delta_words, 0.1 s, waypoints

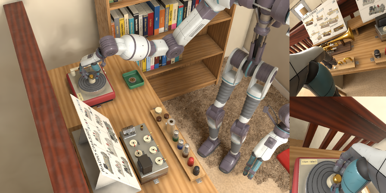R -305 1263 1269, 0 100 2, -97 -1 23, 35, tips 21 30 153, 34 85 154, 9 87 154. L 463 1191 680, 0 100 0, 68 0 73, 119, tips 21 14 152, 30 -130 154, 6 -130 154. Base. Camera 1404, 0 75 66, 100 0 0

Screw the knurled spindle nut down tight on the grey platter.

R near 1 tipnear 1 ccw 51 tipright 1 close 1t500500500i500500500m500499500 L left 1 down 1 tipaway 0m500500500 B500500500
